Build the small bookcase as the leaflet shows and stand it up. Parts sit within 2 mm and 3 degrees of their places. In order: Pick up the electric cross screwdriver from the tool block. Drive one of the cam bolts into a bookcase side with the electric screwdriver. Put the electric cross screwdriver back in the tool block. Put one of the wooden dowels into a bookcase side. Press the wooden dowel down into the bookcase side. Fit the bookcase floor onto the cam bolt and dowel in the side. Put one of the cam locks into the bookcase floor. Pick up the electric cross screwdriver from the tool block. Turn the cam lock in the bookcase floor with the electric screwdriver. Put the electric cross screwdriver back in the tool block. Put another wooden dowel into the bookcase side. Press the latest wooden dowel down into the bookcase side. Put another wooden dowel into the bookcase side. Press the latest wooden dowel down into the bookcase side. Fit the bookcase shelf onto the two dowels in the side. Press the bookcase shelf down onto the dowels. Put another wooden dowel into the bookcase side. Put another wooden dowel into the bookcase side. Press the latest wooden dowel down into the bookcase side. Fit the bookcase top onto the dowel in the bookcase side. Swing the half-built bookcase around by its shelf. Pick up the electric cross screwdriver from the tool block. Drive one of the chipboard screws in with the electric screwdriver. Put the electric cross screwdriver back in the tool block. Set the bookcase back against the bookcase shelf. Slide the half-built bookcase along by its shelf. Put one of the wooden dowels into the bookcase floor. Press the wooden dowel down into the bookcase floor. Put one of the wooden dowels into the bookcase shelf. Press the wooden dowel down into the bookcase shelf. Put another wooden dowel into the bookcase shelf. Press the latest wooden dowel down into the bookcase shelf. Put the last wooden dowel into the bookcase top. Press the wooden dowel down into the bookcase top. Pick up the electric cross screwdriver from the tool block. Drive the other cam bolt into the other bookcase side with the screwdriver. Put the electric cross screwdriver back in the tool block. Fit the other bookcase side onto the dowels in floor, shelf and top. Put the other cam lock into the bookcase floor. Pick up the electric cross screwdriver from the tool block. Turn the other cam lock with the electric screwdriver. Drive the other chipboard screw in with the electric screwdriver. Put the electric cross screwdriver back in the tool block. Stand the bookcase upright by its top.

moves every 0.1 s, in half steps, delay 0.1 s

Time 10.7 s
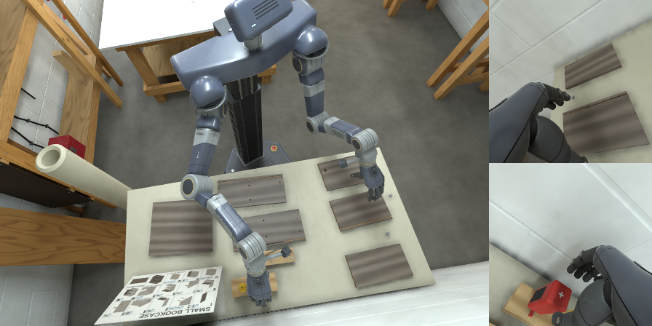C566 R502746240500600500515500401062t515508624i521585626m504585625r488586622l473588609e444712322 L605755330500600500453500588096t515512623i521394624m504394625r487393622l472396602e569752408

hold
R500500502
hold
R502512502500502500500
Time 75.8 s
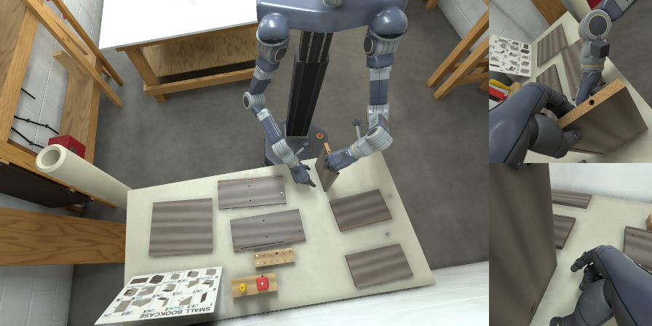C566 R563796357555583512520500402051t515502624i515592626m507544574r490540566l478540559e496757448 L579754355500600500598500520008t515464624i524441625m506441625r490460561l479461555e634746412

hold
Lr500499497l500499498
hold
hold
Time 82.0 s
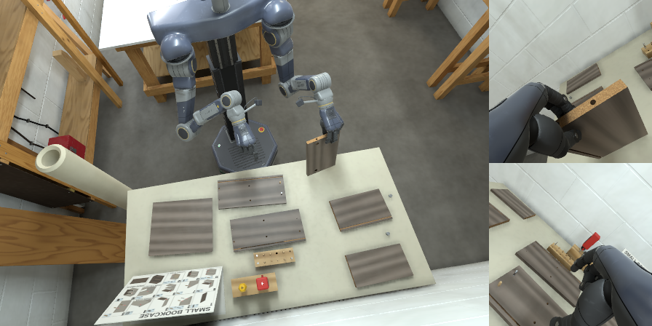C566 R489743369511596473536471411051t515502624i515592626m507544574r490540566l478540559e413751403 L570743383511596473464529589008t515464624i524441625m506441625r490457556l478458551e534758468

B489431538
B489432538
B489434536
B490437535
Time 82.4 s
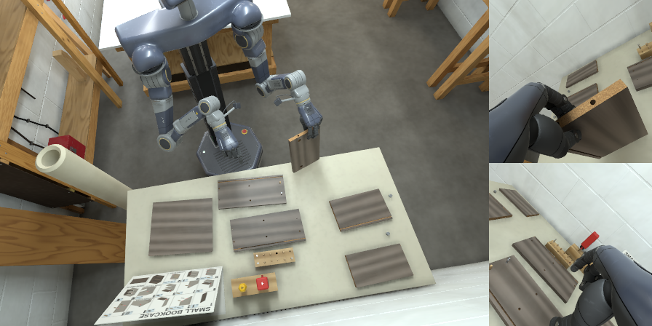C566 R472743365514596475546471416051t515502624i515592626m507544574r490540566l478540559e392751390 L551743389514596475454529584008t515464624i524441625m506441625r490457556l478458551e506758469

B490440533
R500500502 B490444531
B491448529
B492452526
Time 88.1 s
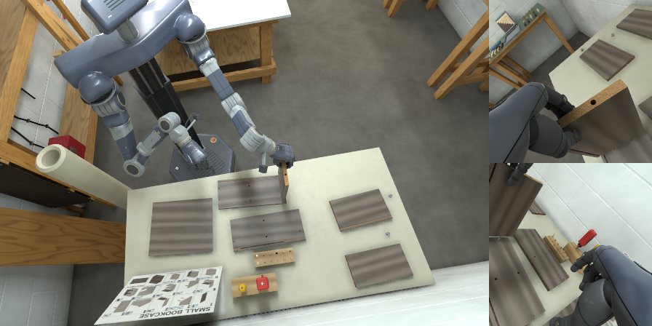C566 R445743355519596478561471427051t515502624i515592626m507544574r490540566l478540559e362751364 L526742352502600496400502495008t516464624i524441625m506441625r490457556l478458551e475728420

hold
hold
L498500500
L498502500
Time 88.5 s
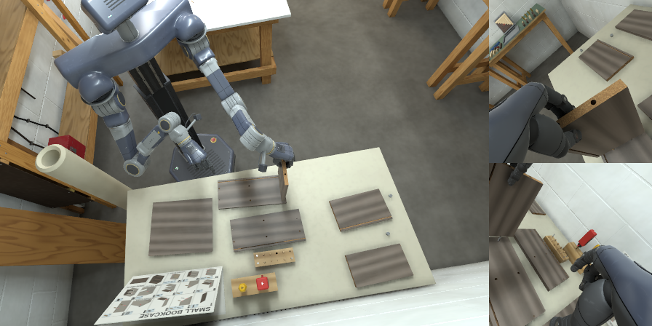C566 R445743355519596478561471427051t515502624i515592626m507544574r490540566l478540559e362751364 L526742352502600495400502496008t515464624i524441625m506441625r490457556l478458551e474728420

L498502502
L498502502t506453470i495530483m499524486
L498502502
L498502502
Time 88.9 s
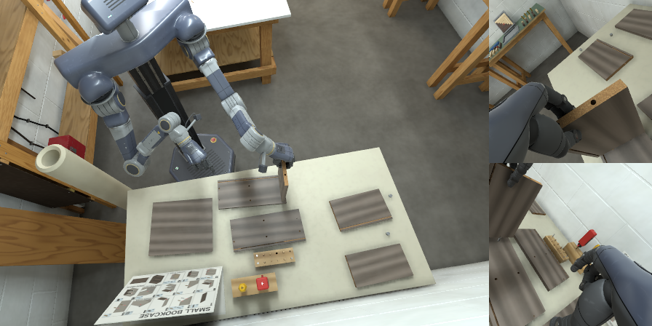C566 R445743355519596478561471427051t515502624i515592626m507544574r490540566l478540559e362751364 L526744352502600495400502495008t515464624i523441625m506441625r490457556l478458551e474729420

L498504502
L498508502
L498514502
L498516502
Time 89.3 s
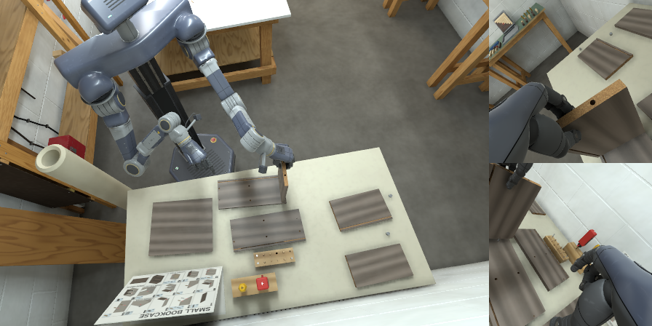C566 R445743355519596478561471427051t515502624i515592626m507544574r490540566l478540559e362751364 L526746352502600495400502496008t515464624i523441625m505441625r490457556l478458551e474730421

L498512502500498500500
hold
hold
L501520504
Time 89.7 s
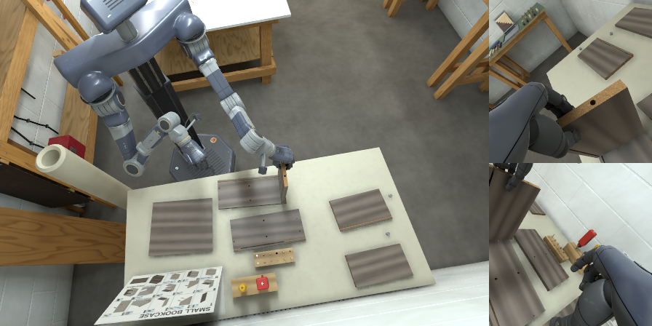C566 R445743355519596478561471427051t515502624i515592626m507544574r490540566l478540559e362751364 L526747352503600495400502495008t515464624i523441625m505441625r490457556l478458551e474730421

L499532504
L499538504
L499546504
L499550504t509451467i496526487m499525486
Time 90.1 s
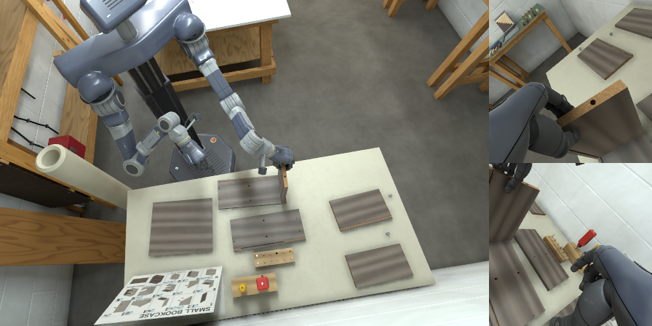C566 R445743355519596478561471427051t515502624i515592626m507544574r490540566l478540559e362751364 L526749351504600494400503495008t515464624i523441625m505441624r490457556l478458551e473731421

L499552504503500504500
hold
L499546504
hold
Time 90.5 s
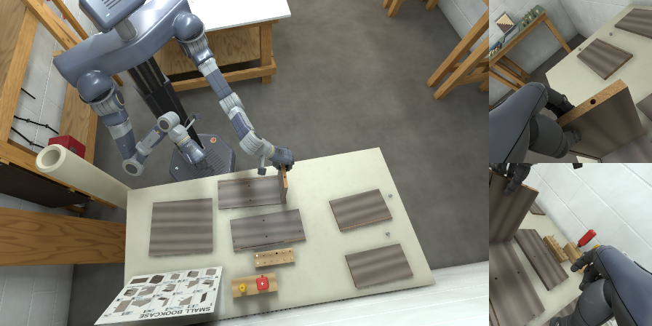C566 R445743355519596478561471427051t515502624i515592626m507544574r490540566l478540559e362751364 L526750352504600494400504495008t515464624i524441625m506441624r490457556l478458551e473731422

hold
L499550504
L499554504
L499556504
L499560504
L499562504
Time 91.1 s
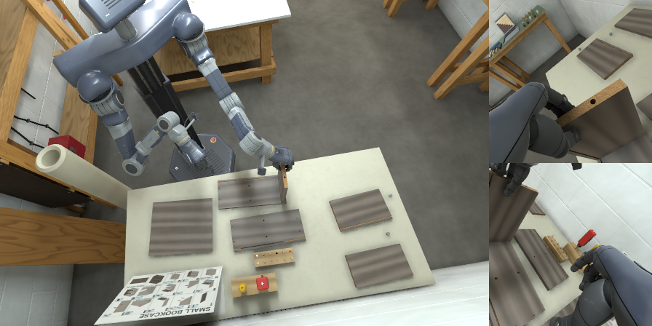C566 R444743355519596478561471427051t515502624i515592626m507544574r490540566l478540559e362751364 L526751352505600494400504495008t515464624i524441625m506442624r490456555l478458550e473732422

L499564504
hold
hold
L500550502t503472487i497513495m499513494
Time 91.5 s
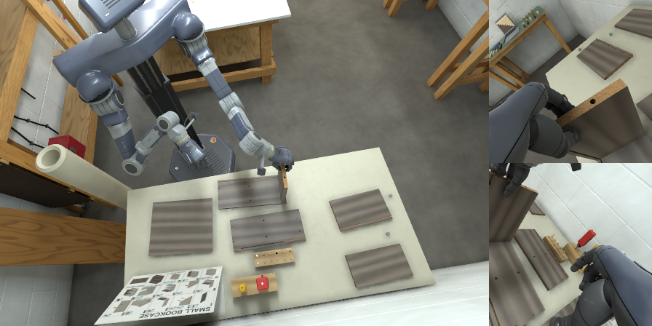C566 R444743356519596478561471427051t515502624i515592626m507544574r490540566l478540559e362751364 L526751352505600494400505496008t515464624i524442625m506442624r490456555l478458550e473732422

L498534502t499500500i500501500m500501500
L498516502t500501500i500499500m500499500
L498502502t500502500i501497500m500497500
L497496504t500502500i500496500m500496500
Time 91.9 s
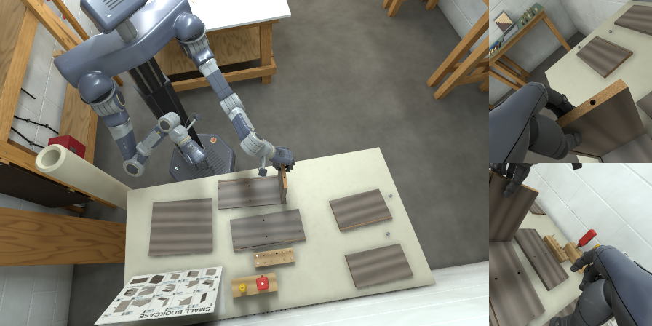C566 R445743354519596478561471427051t515502624i515592626m507544574r490540566l478540559e362751364 L526751351502600495400502495013t515468624i524440625m506440624r490457555l478458550e473731421

Lt500508499i500492500m500492500r500501502l500501501
L497496506t500511500i500491501m500491501r500503504l501502505
L499494504t500507500i500494500m500494501r500502506l500502503
L498486502r500501503l501502506e510490499
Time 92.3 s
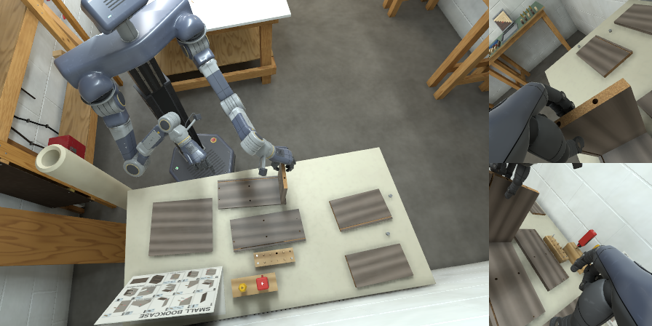C566 R445743355519596478561471427051t515502624i515592626m507544574r490540566l478540559e362751364 L526750352502600495400502495032t515477624i524431625m506431625r490459560l478460554e473731421

L500476502m500499500r500500502l500500503
L500466502i500499500r500500502l501500503
L498462502
L496460503r500500502l501501502
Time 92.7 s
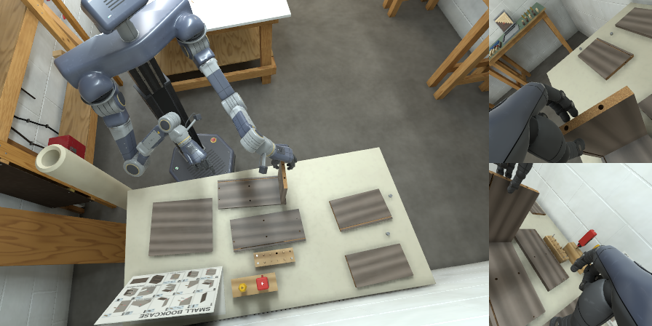C566 R445743355519596478561471427051t515502624i515592626m507544574r490540566l478540559e362751364 L526744352502600495400502495032t515477624i524430625m506430625r490459563l478460558e475728420

L498466502r500500502l500500502
L498478502r500500502
Lr500500502l500500501
hold
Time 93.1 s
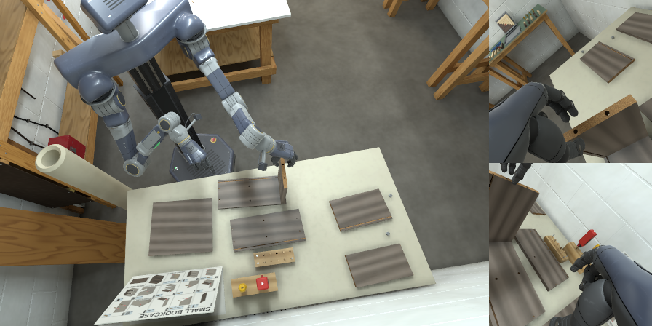C566 R445743355519596478561471427051t515502624i515592626m507544574r490540566l478540559e362751364 L526739352502600495400502495033t515477624i524430625m506430625r490459565l478461560e476726419

hold
hold
hold
L498502502
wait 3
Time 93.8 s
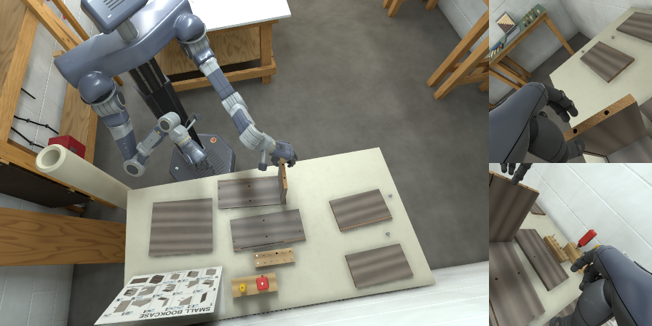C566 R445743355519596478561471427051t515502624i515592626m507544574r490540566l478540559e362751364 L526739352502600495400502495033t515477624i524430625m506430625r490459566l478461560e475726419

Li499498501
Lt500508502i498489503m499508496
Lt500520502i496477502m499519479
Lt500529499i495471498m500526460
Lt500527497i494477496m501517458
Li495487496m501505475
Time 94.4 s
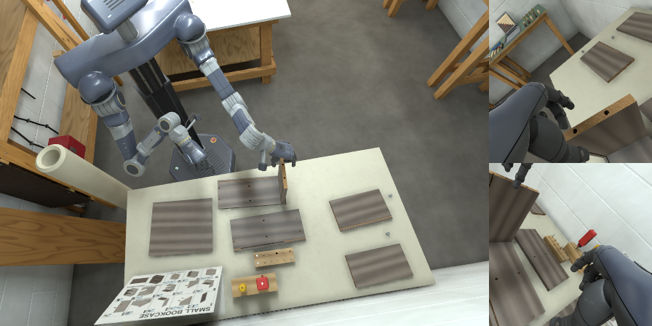C566 R445743355519596478561471427051t515502624i515592626m507544574r490540566l478540559e362751364 L526739352502600495400502495057t515500625i519403626m505454594r490459566l478461560e475726419

Lm501501491
Lm500500495
hold
hold
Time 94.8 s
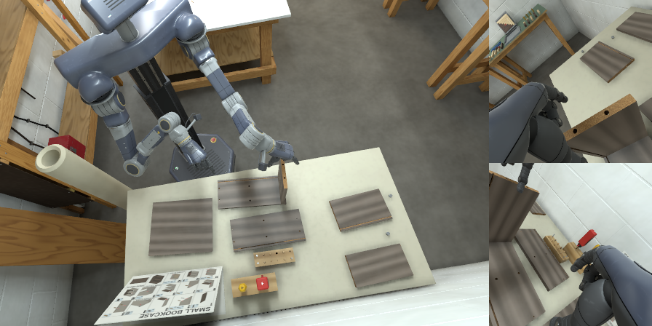C566 R445743355519596478561471427051t515502624i515592626m507544574r490540566l478540559e362751364 L526739352502600495400502495072t515512623i515394624m506456576r490459566l478461560e475726419

hold
hold
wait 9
R482498488 L517498524504510499500t501495501i500511502
R462498475 L539498549508518497500t500488502i499518498
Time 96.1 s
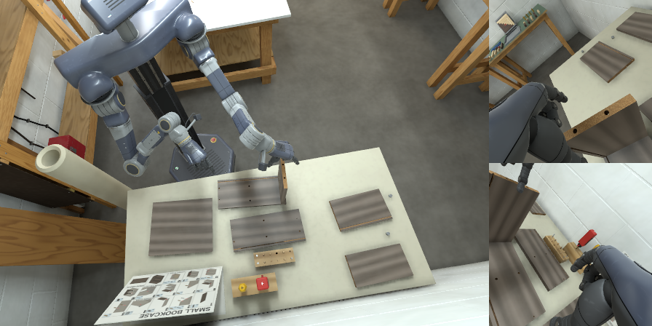C566 R444743354519596478561471427051t515502624i515592626m507544574r490540566l478540559e360751365 L527739354502600496400502498070t515511623i515397624m506456574r490459566l478461560e476727420

R447498465 L554498569509524495500t500486501i500516496
R438500458e439518538 L559498579511530494500t500488498i500513487
R433500454e439516544 L563500582511532494500t500490492i501512485
R435498454e452512547 L563502580511532494500t500488485i501511489
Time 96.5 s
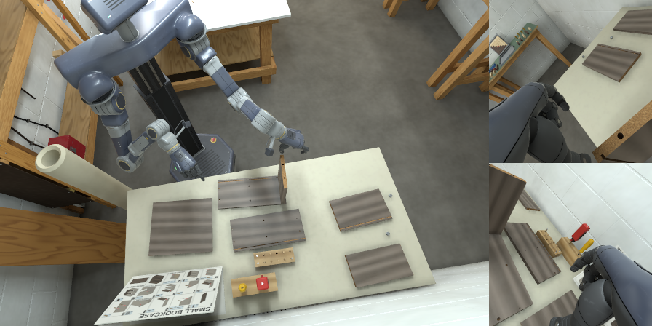C566 R431743345519596478562471427051t515502624i515592626m507544574r490540566l478540559e348755374 L540739370506600503402505519041t515494622i515420613m506456574r490459566l478461560e482733432

R446498461e465508539 L559516577513534494500t501490485i502510495
R460500471e477506527 L554534569513534494500t501489489i501509499
R478500487 L544560557513532494500t501489495i501505499
L534582544513532494500t501490498i500504500
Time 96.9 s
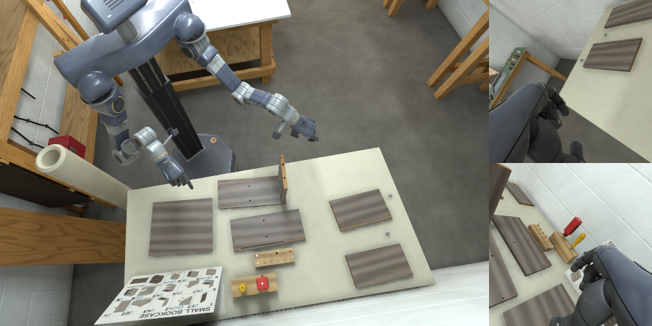C566 R423743338519596478562471427051t515502624i515592626m507544574r490540566l478540559e342757380 L553747385512599511410506543022t516480607i517431608m506456574r490459566l478461560e484739444

R498500500 L527592539511532492500t500497500
L525594537511532492500i500502500
L525594537511532494500t500501500
L527592537511532494500t500497500
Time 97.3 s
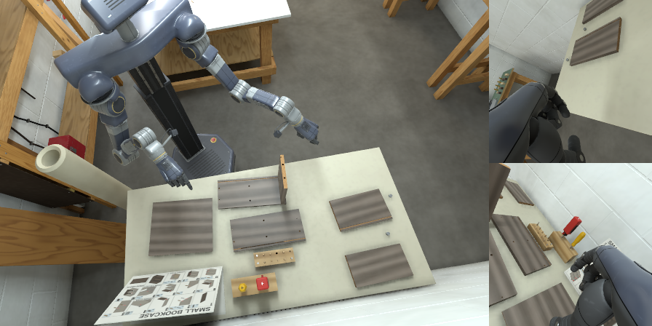C566 R423743338519596478562471427051t515502624i515592626m507544574r490540566l478540559e342757380 L559768393520597516424505565017t517477607i517433608m506456574r490459566l478461560e479747454

L527592539511532494500t500498499i500503499
L525590537511530494500t500493498i501508497m500500498r500500498l501500498
L520576532509526495500t500499499i500502499m501500500r500501500l501500500
L515558524507520495500t501499501i500498501m500500501
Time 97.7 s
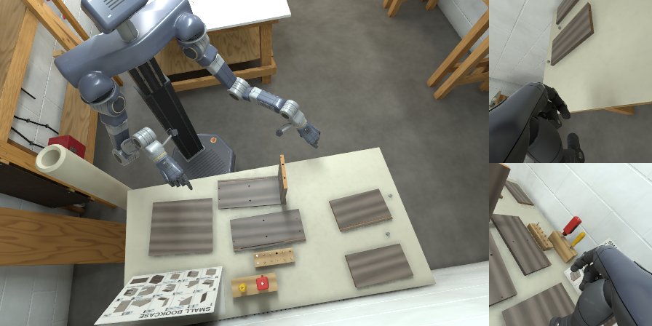C566 R423743338519596478562471427051t515502624i515592626m507544574r490540566l478540559e342757380 L565787401527594519440501580010t517472605i518438606m506456573r490460565l479461559e477749460

L506530513503512496500l500500501
L501508504502504498500r500500501
L498498500
hold
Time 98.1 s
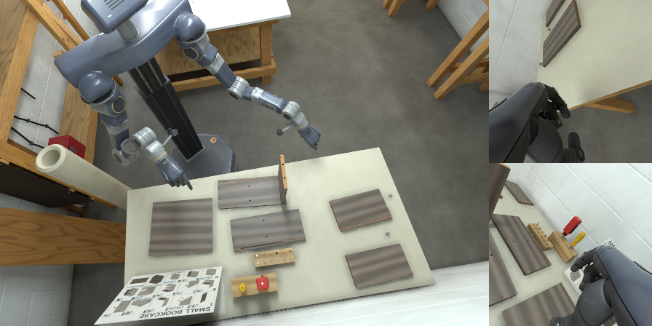C566 R423743338519596478562471427051t515502624i515592626m507544574r490540566l478540559e342757380 L567791402530593520444500583012t518472607i518434608m506456574r490460566l479461560e477749461

hold
hold
hold
L498496500
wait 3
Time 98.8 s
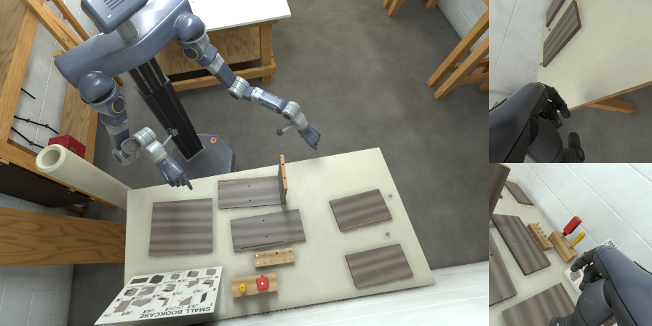C566 R423743338519596478562471427051t515502624i515592626m507544574r490540566l478540559e342757380 L567791402530593520444500583012t518472607i518434608m506456574r490460566l479461560e477749461

B502501500
B507505498
B514510496
B522516493
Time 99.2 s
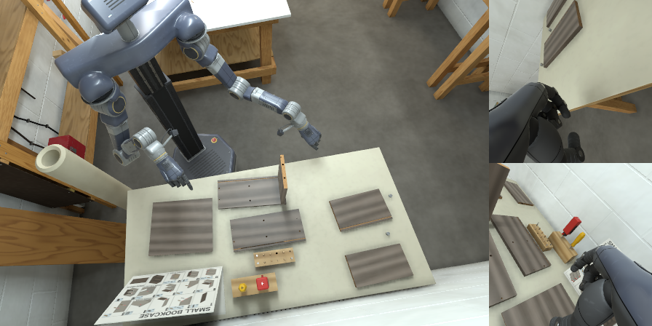C566 R424743337519596478561471426051t515502624i515592626m507544574r490540566l478540559e345757380 L569790400530593520445500583012t518472607i518434608m506456574r490460566l479461560e481749459

L504504499 B529520492
B536525490
B541529488
B546532486
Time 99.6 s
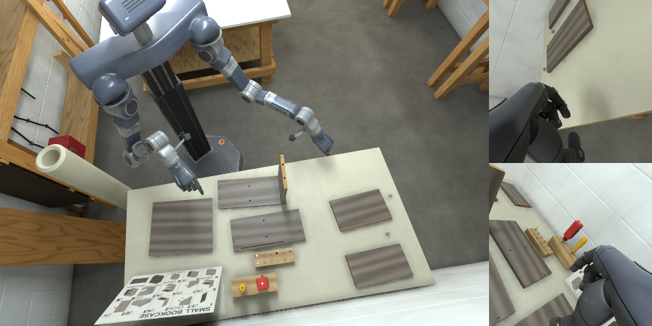C566 R439743331518596477559471424051t515502624i515592626m507544574r490540566l478540559e361757376 L586791389531593519447500585012t518472607i518434608m506456574r490460566l479461560e499749452

B550534486
B553536485
B555538484
B557539483
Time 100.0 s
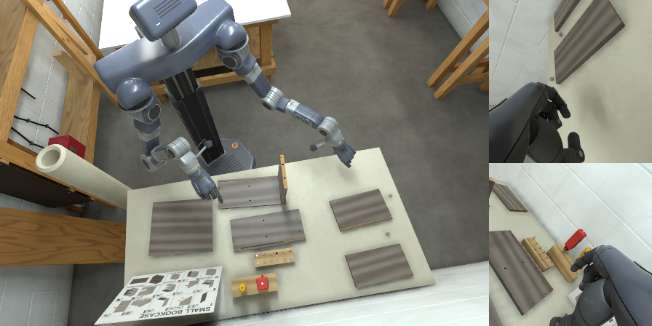C566 R461743321517596477555471422051t515502624i515592626m507544574r490540566l478540559e384757369 L610791373531593517451500587012t518472607i518434608m506456574r490460566l479461560e525749439

B557539483
B556538484
B554537485
B551535486
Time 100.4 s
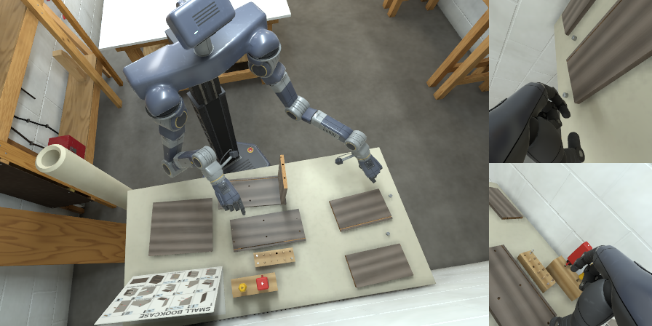C566 R483743309515596476551471419051t515502624i515592626m507544574r490540566l478540559e409757361 L635791353532593516456500590012t518472607i518434608m506456574r490460566l479461560e553750423

B547532486
B542529487
B536525489
B530521492
